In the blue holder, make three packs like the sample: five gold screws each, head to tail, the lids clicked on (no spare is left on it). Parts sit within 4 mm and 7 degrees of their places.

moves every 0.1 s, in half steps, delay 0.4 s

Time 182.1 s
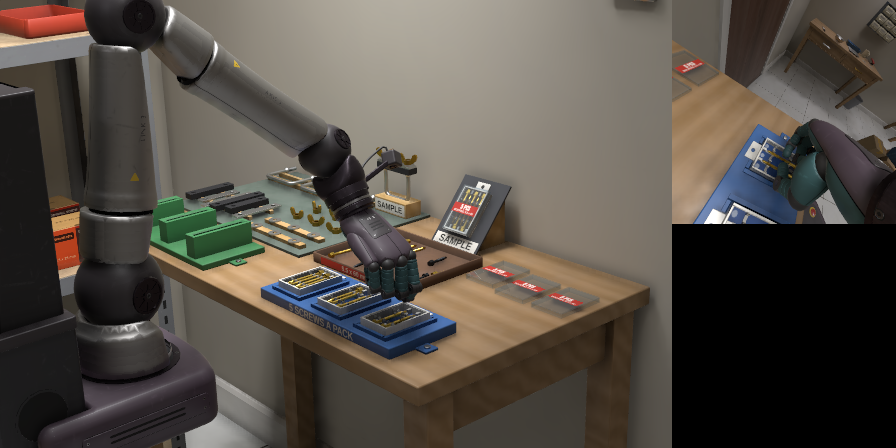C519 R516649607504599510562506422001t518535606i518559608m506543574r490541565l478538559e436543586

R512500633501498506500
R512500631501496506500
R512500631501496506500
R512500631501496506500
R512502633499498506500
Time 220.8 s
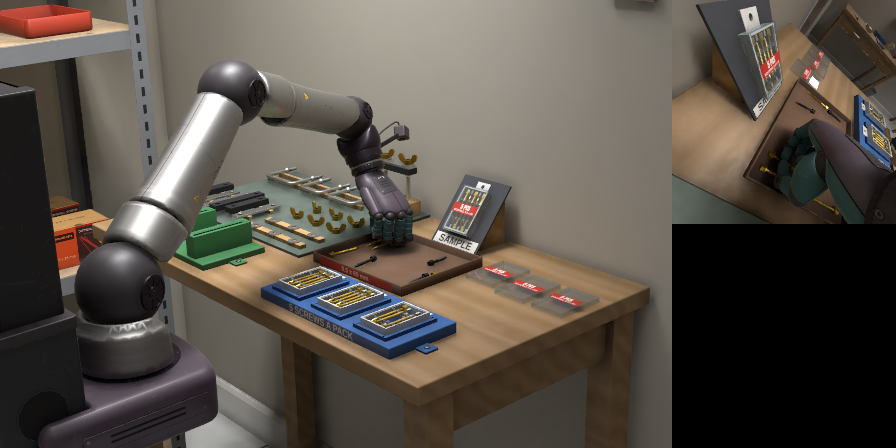C519 R518662694490599514561517423000t518538607i519554608m506544574r490540566l479539560e459579635

R498454484m500500497r500500497
R500442465500500498500m500500497l500500498
R500442428499502496500m500500497r500500497l500500498e485436446
R498452394497502495500
R497468369497500495500m500500497r500501498l500501498
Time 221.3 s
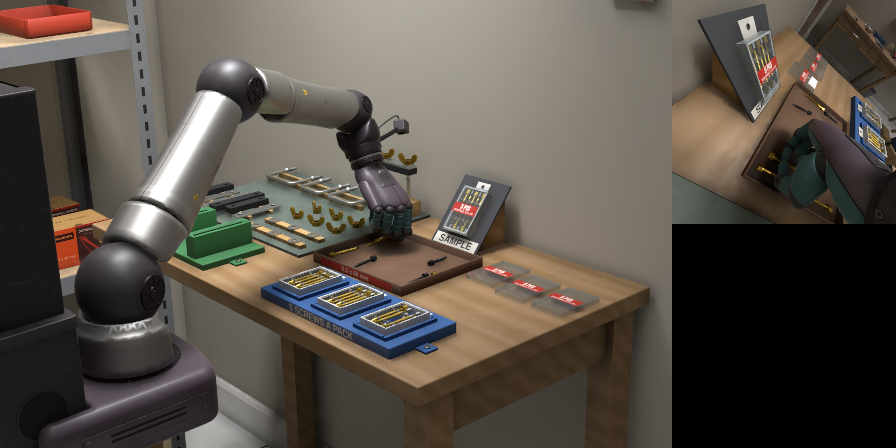C519 R517658693489598514561517423000t517538606i519554608m506544570r490540562l479540555e458577634

R496484357497500495500
R497494353497500495500
R496498351499500494500m500501499r499501499
R496498351499500494500
R496498351497500495500
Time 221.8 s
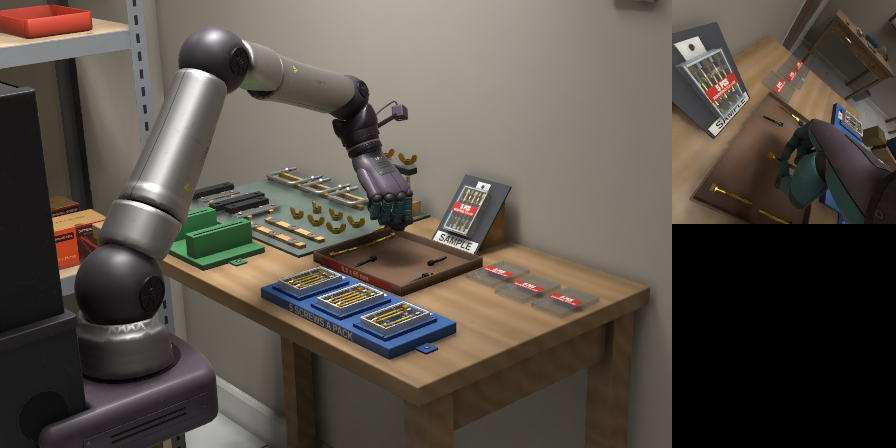C519 R517649673493599512561514422000t517538606i519554608m506544565r490541558l479541553e453562620

R496498351497500495500
R494500351497500495500
R496500351497502495500
R495500353497502495500
R497500355497500495500
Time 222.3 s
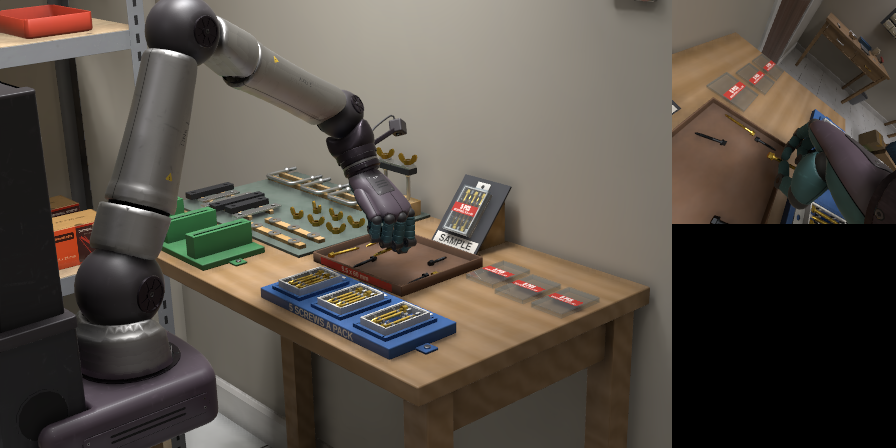C519 R517649644497599511562511422000t517538606i519554608m506545564r490542558l478541552e446550603

R497502361497500495500
R496510386
R495518415499500496500
R497518451
R499510476
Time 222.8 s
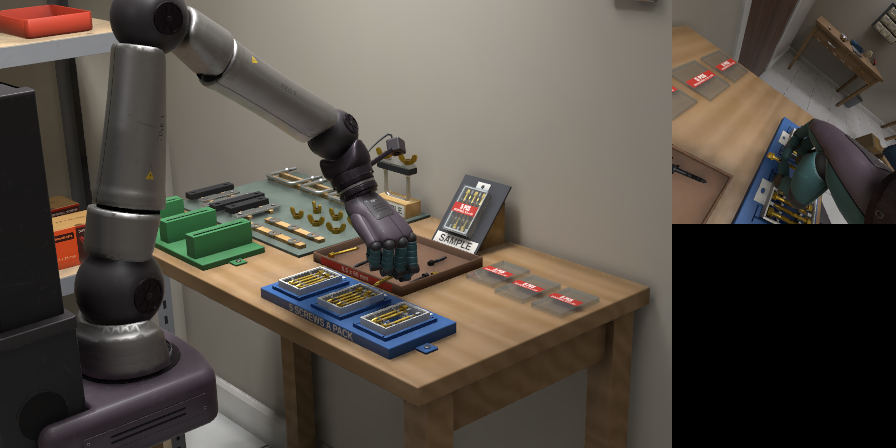C519 R516649614501600509562507422000t517538606i519554608m506545564r490542558l478541552e438544588

hold
hold
hold
hold
hold
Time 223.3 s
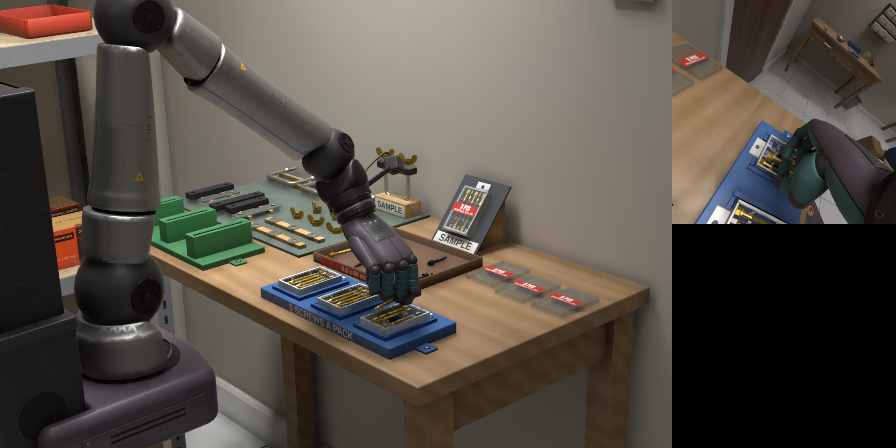C519 R516652603502600509562506422000t517538606i519554608m506545564r490542558l478541552e436543585

hold
R501500498500502500500
R508506492500512500500
R515512486500520500500
R516516488500518500500
R510516491
R503514495
R500510498500502500500
hold
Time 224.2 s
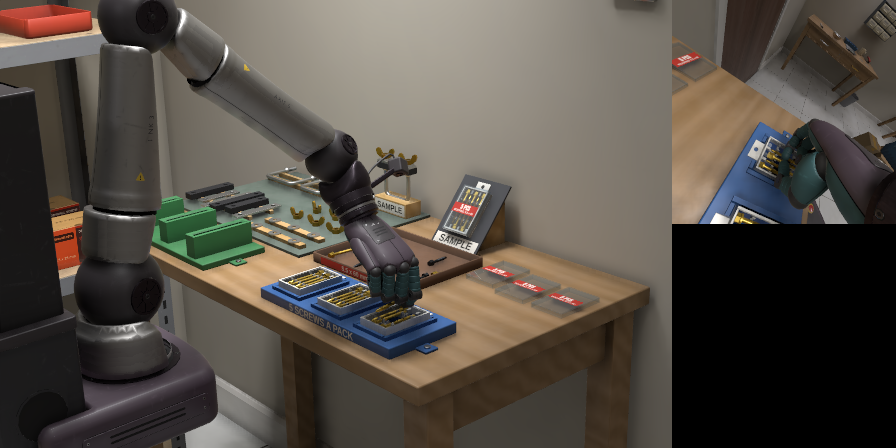C519 R517653602503600508557505418000t517538606i519554608m506545564r490542558l478541552e438544587

hold
R500500498
hold
hold
Rt500502499i500498499
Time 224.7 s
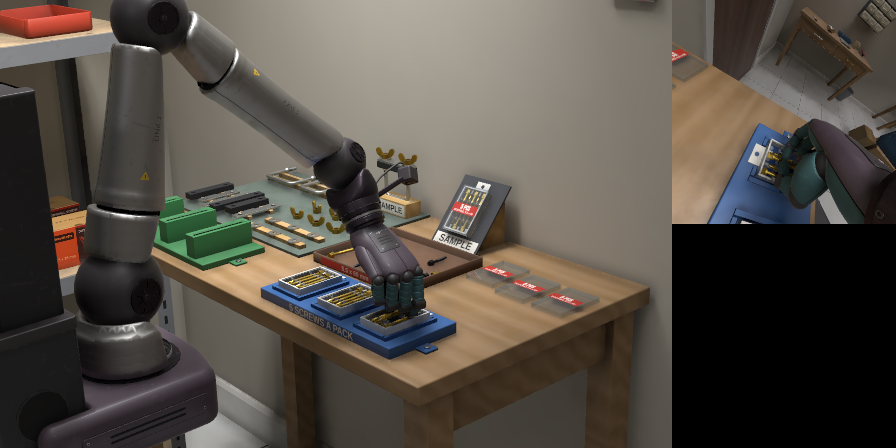C519 R518656602503600508554505416000t517538606i519554608m506545564r490542558l478541552e440544589

Rt501500500i500499500
Rt500498500i500502500
Rt500497500i500503500
Ri500504500
Rt500499500i499503500m500499505r500499504l500498502
Rm500499507l501498503
Rm500499507l500499505
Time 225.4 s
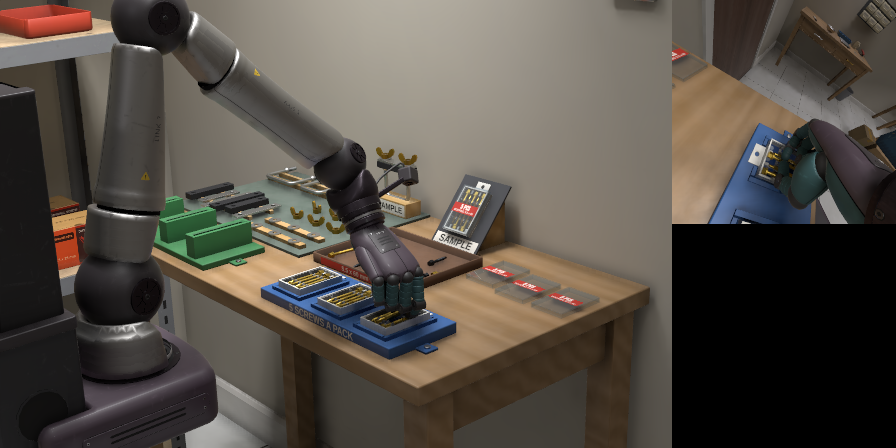C519 R518656602503600508554505416000t518537606i519555608m506545564r490542558l478541552e440544589

R500496498m500500505r500500502
R500490498m500500502r500500502l500500503
R500482498m500500502r500500502
R500476498r500500502l501500502
R498472511500494500500r500500502
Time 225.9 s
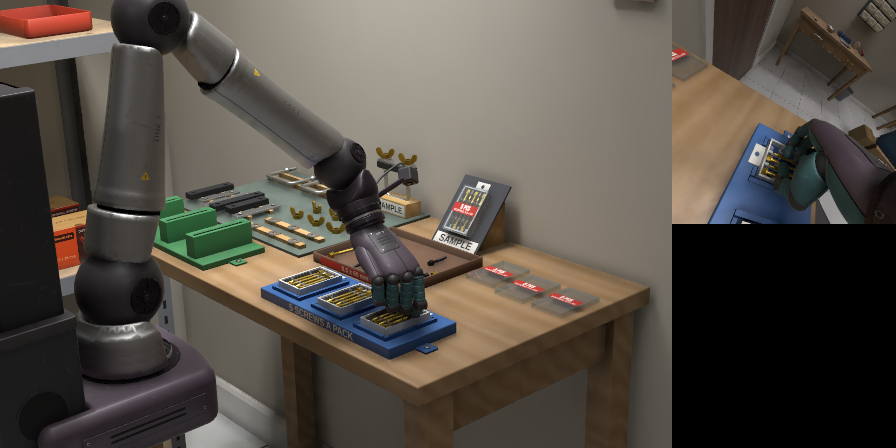C519 R518656602503600508554505416001t517535606i518559608m506543572r490541562l478539556e440544589

R497472533500484500500
R497476566498470500500r500499501
R496486597498454500500
R495494620496442501500
R493498631496436501500
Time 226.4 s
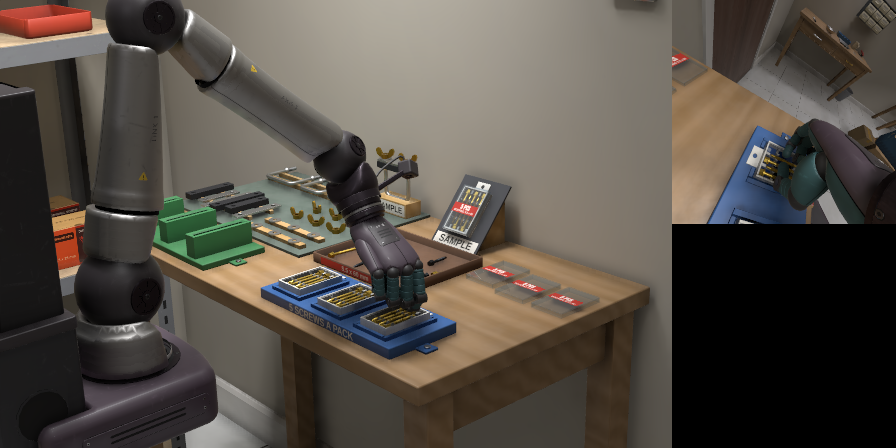C519 R518652602503600508555505417001t517535606i518559608m506543574r490541565l479539559e438543587

R492498635496434501500
R493498637498434499500
R493500637498434499500
R493498637500434498500
R493498637498434499500
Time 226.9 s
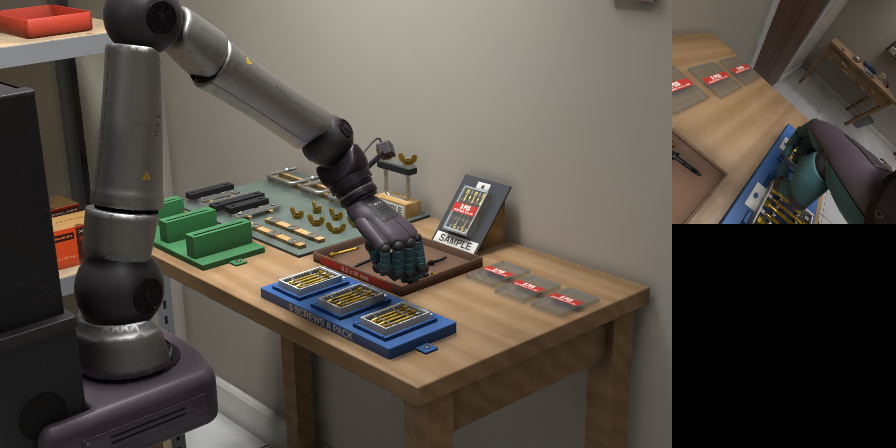C519 R517650624500600506580504441001t517535606i518559608m506543574r490540566l479539560e438544591

R493498637498434499500e530516532
R493500637498434499500
R494500635500434498500
R492498635500434498500
R492498635500434498500
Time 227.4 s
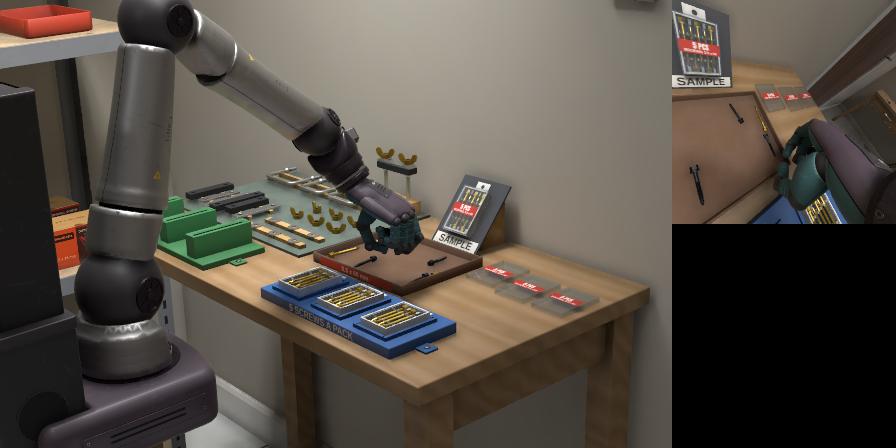C519 R516650652498600503599503483001t517535606i518559608m506543574r490540566l479539560e442547598

R492502633501434498500
R493512631501434496500
R495524610501440496500
R498538579501450498500
R500538545501464498500
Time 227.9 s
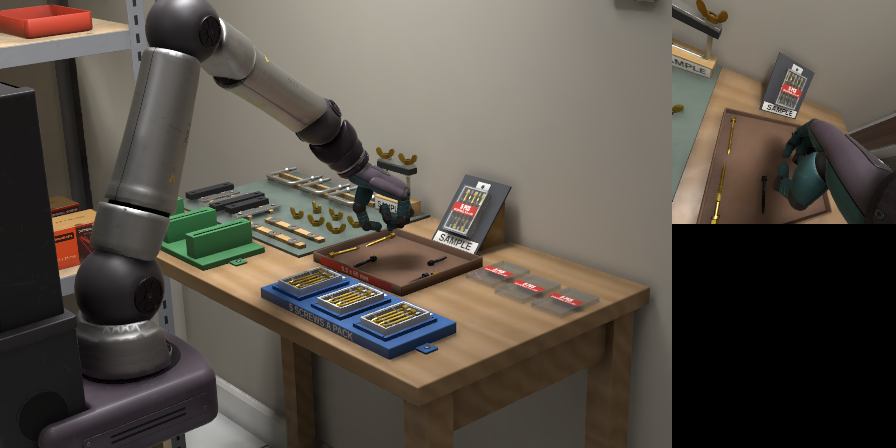C519 R515650680498600500596502529001t517535606i518559608m506543574r490540566l479539560e451552605

R500526518502480500500
hold
hold
hold
hold
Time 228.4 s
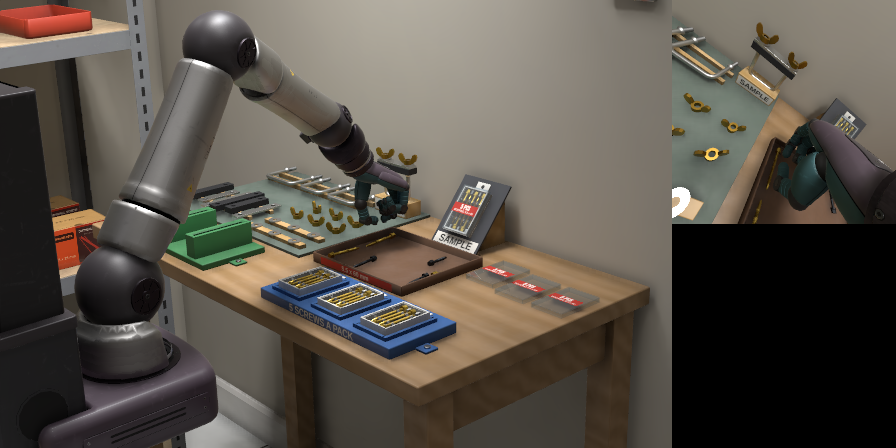C519 R514656699500600499579500562001t517535606i518559608m506543574r490540566l479539560e460559611

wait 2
R500508498
R497518497
R497526497
R497524497
R499520496
R500516498
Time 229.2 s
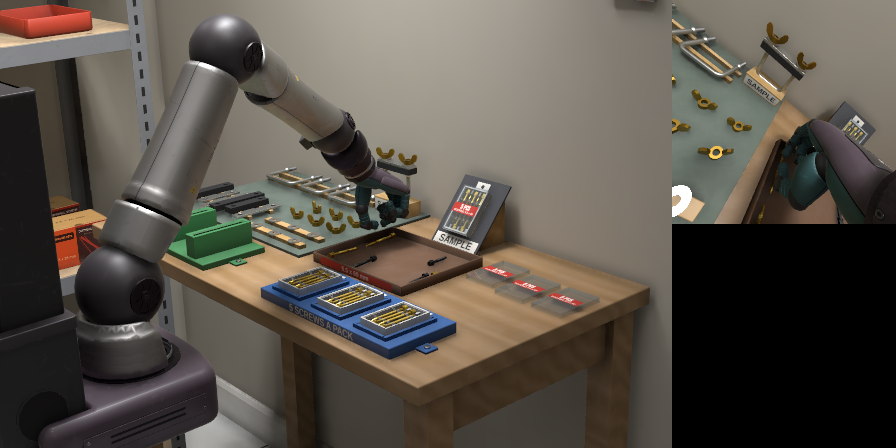C519 R514657699500600500577500563001t517535606i518559608m506543574r490540566l479539560e461560612

hold
hold
hold
hold
R504498493
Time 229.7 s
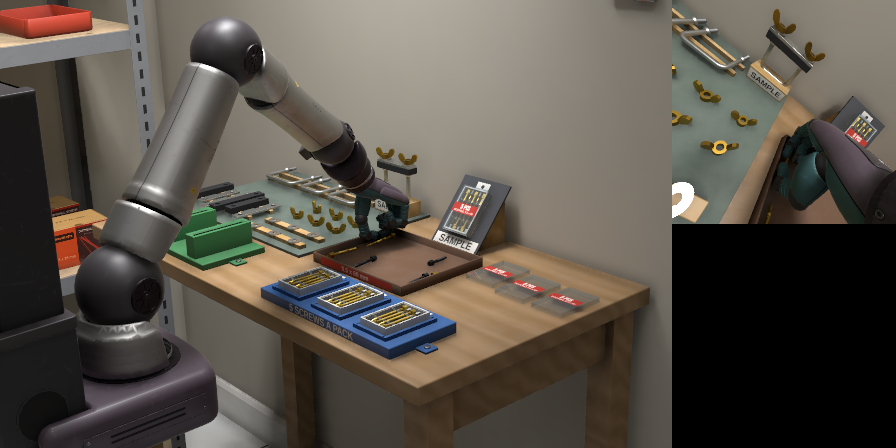C519 R514662699500600500577500563001t517535606i518559608m506543574r490540566l479539560e461561614

R507498488
R510498483
R512498483
R512498483
R512498483
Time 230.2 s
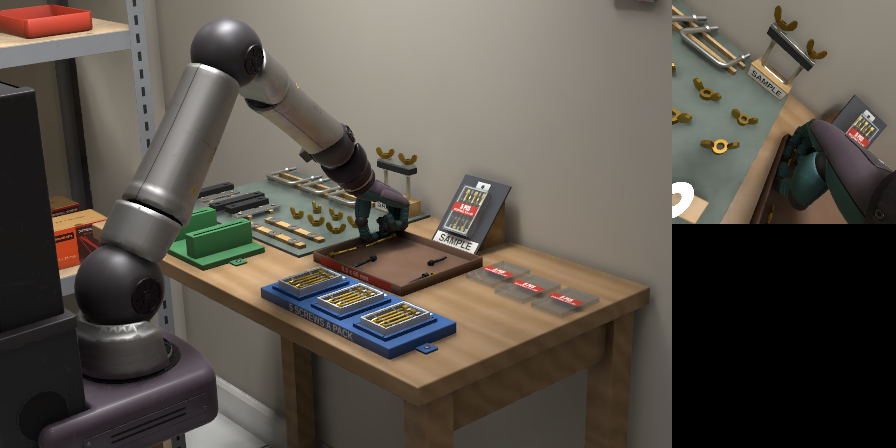C519 R514663699500600500577500563001t517535606i518559608m506543574r490540566l479539560e461561613

hold
hold
R500494498
R498488500
R498482500
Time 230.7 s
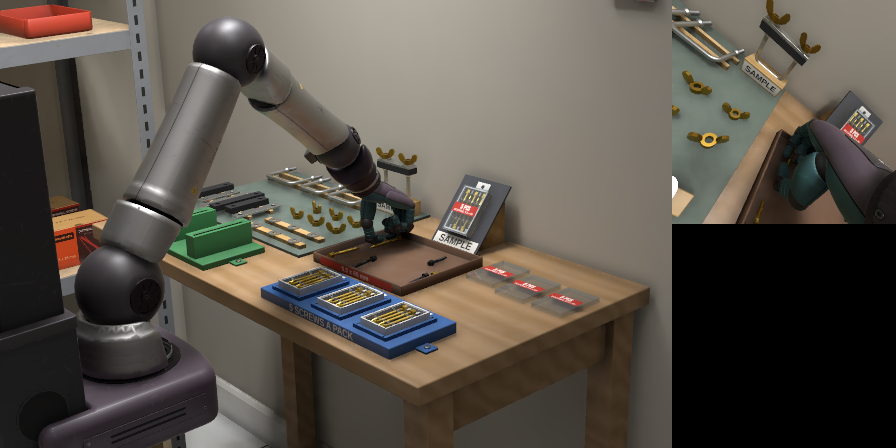C519 R517662696500600500577500563001t517535606i518559608m506543574r490540566l479539560e462560612

R498476499500502500500
R500478498500516502500
R500484498499536502500e478500519
R500490498497564507500
R501492496496586509500
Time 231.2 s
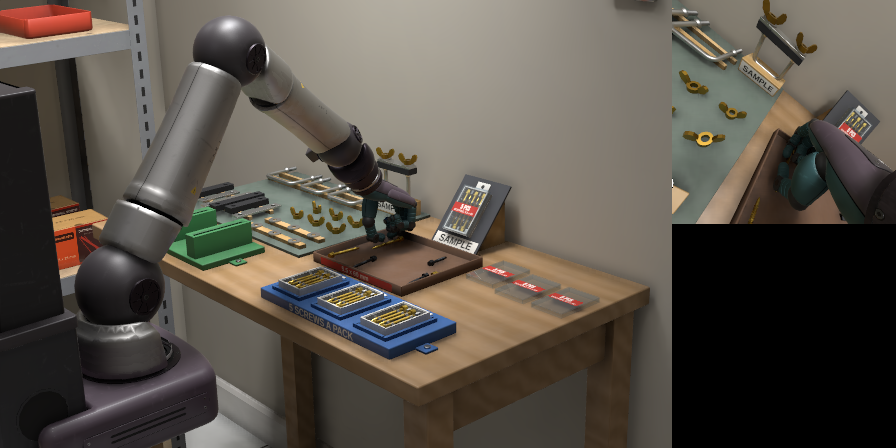C519 R517661695500600500577500563001t517535606i518559608m506543574r490540566l479539560e462560611

R501492494496600511500
R498492490496606511500
R497492488498608511500
R497494488500610510500
R497496488503610512500
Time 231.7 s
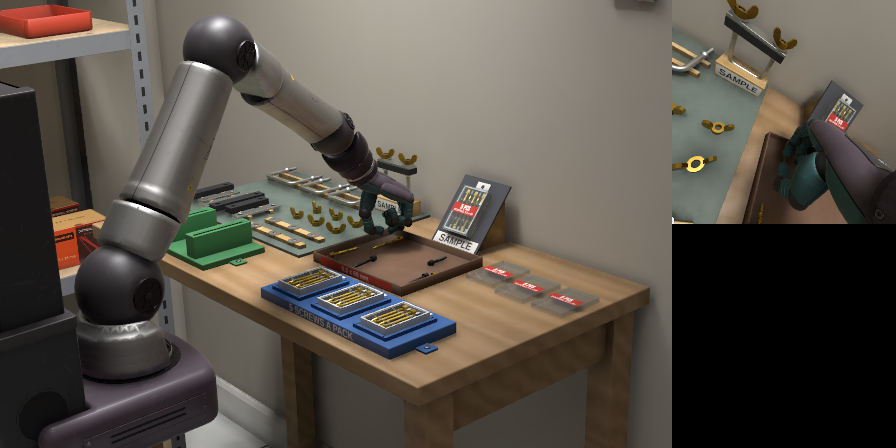C519 R517658695495600499595505532001t517535606i518559608m506543574r490540566l479539560e456561618

R495498489505606511500
R497498488504592509500
R495498489504572507500
R498498492503544503500
hold
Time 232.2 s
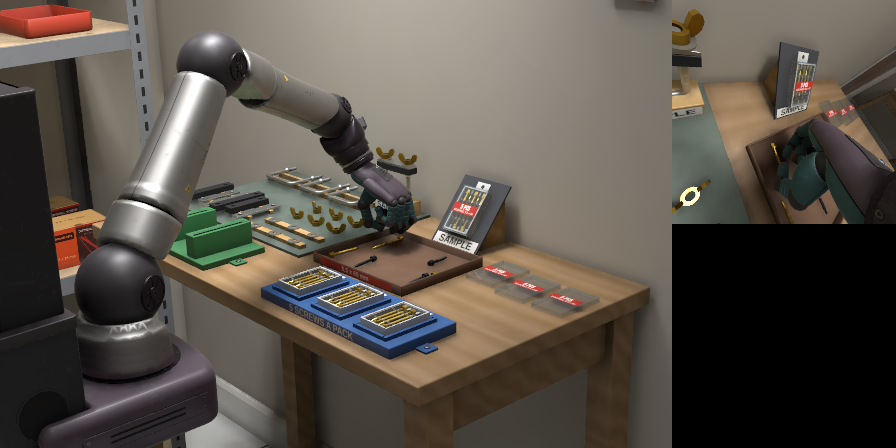C519 R516657694489599506590513457001t517535606i518559608m506543574r490540566l479539560e454570630

R499500496500508502500
hold
hold
hold
hold
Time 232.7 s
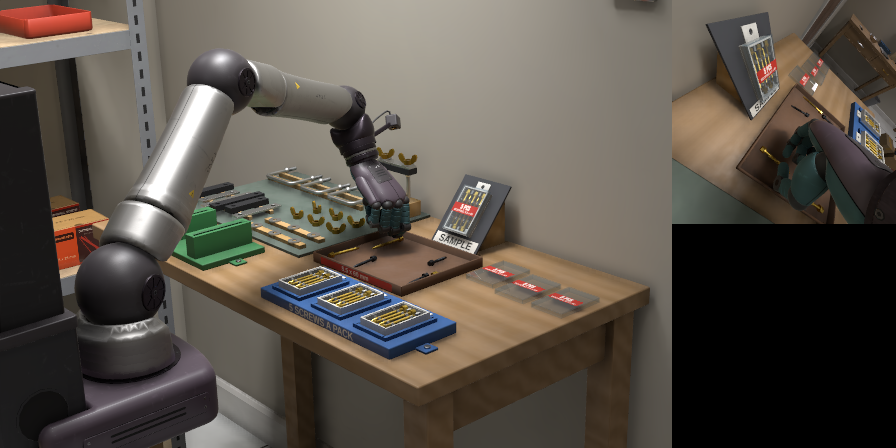C519 R516657693489599513566517426001t517535606i518559608m506543574r490540566l479539560e456575633

R507506504502512500500
R513514511501522498500
R512522509500522498500
R508522506500514500500
R502520500
R501514498
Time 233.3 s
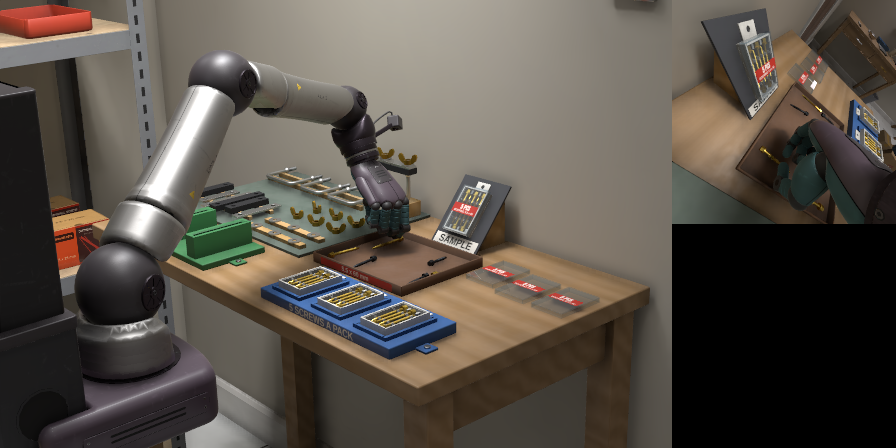C519 R516658693489598514563518424001t517535606i518559608m506543574r490540566l479539560e457577634

R500510498
hold
hold
hold
hold
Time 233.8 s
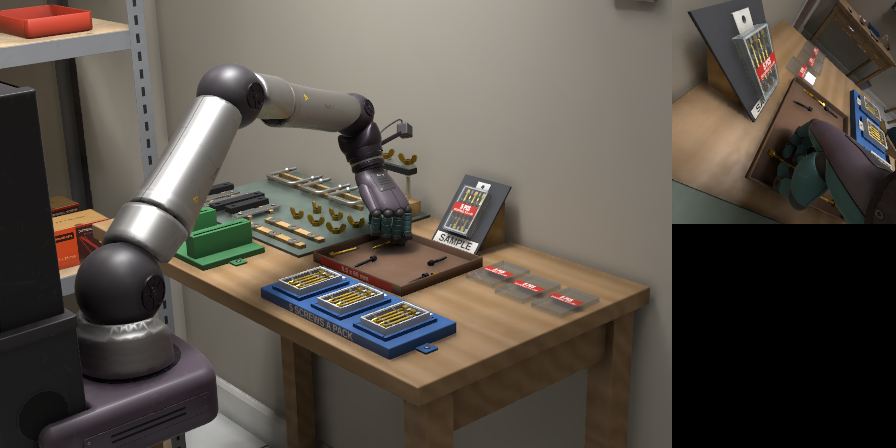C519 R518662694490598514556517419001t517535606i518559608m506543574r490540566l479539560e458581637

R500500498
Rt500504501i500496501
hold
Ri500495500
Rt500503500i501495500
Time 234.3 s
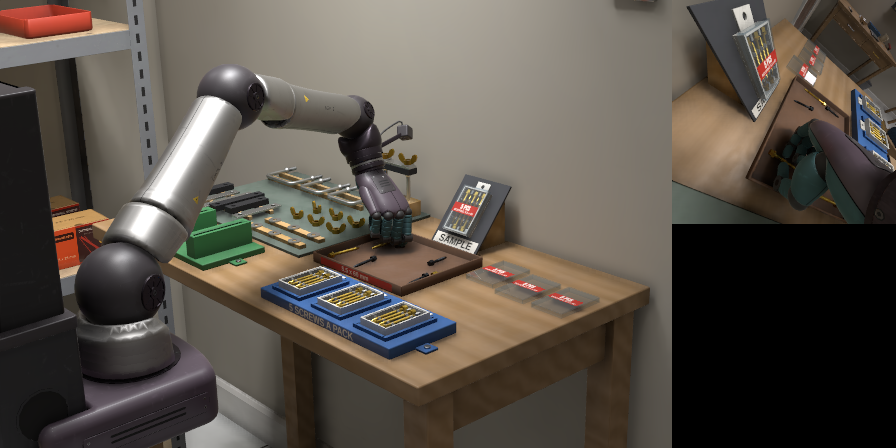C519 R518662694490598514556517419001t517535606i518558607m506543574r490540566l479539560e458581637

R500498498t500499499i500499499e507500496
R500490498t500502497i500498498m500500499l500500499
R500482498t501504497i501497498m500500497r500500497l500500497
R501474498t501504498l501500497
R501468494m500500497r500500497
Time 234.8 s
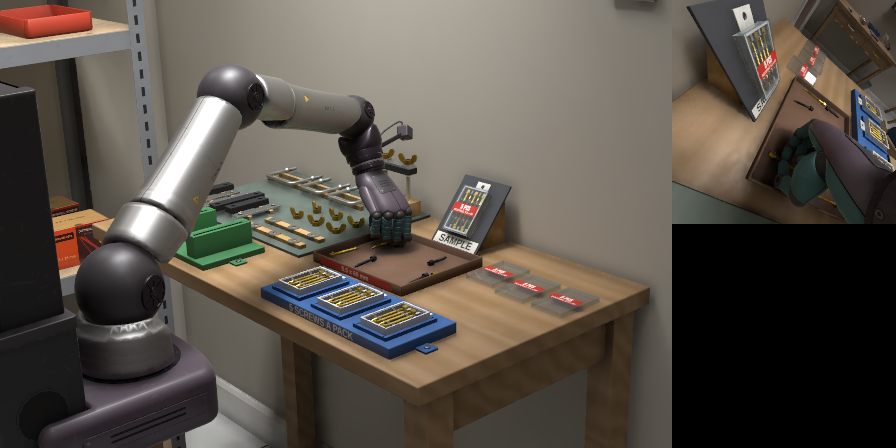C519 R518662694490599514556517419000t517538607i519554609m506543574r490540566l479539560e458581637

R500454484500500498500i500496498m500500497r500500497l501501497
R500444463m500500497
R500442428499498496500m500500497r500500497l500500498
R501454397499498496500m500500497r500501498l500501498
R502470374497498495500
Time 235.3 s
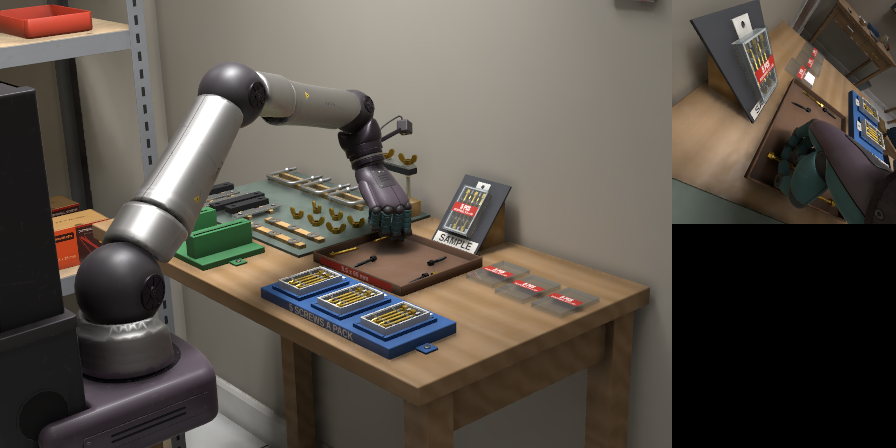C519 R518659694490598514556517419000t518538606i520554608m506543570r490540562l479539557e458579635

R502484366497498495500
R501494362m500501498r500501499l500501499
R501498360497498495500
R501500360
R501500360497498495500r500501499
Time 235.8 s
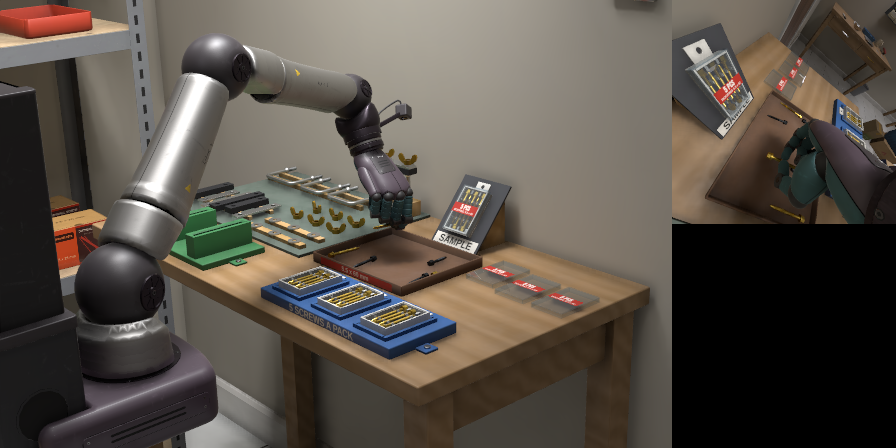C519 R518650678493599513558515420000t518538606i519554608m507543566r490541559l479541553e453563622

R501498362497498495500
R501498362
R501498362499498494500
R501500360499498494500
R501500360497498495500
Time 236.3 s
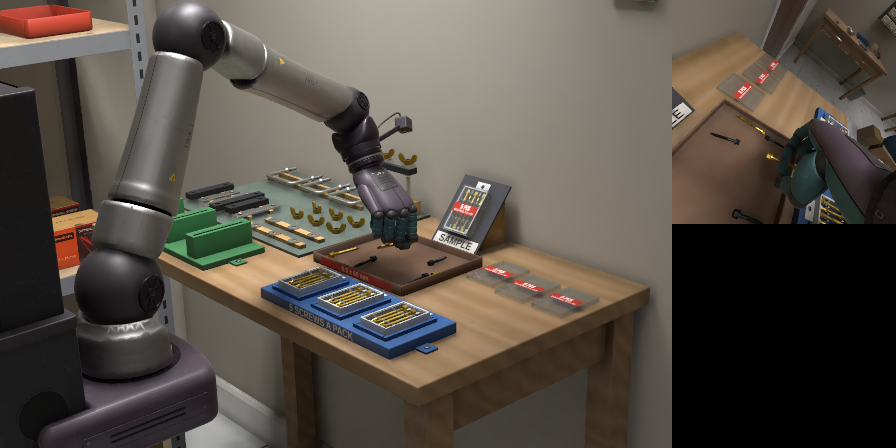C519 R518649650496599512559512420000t518538606i519554608m507544564r490542558l478542552e447551607

R499500363497498497500
R500500365497498497500
R500504377497498495500
R499512400
R498518431499498496500
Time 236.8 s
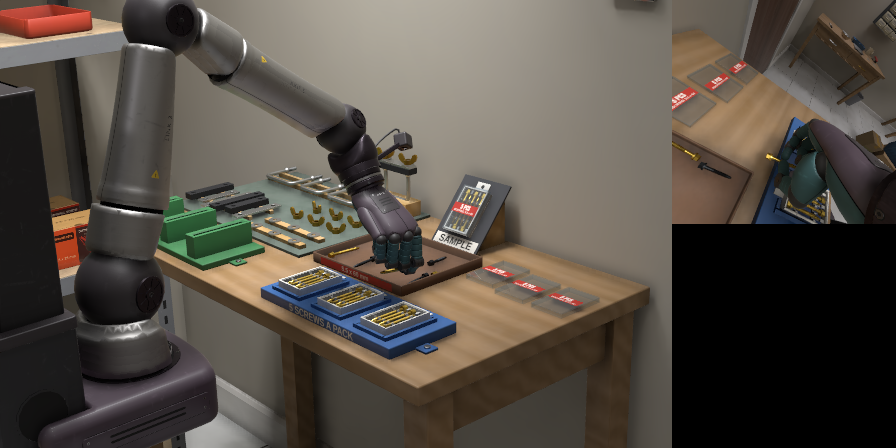C519 R519649622500599510561508421000t518538606i519554608m507544564r490542557l478542552e440545593

R499514461
hold
hold
hold
R500500498
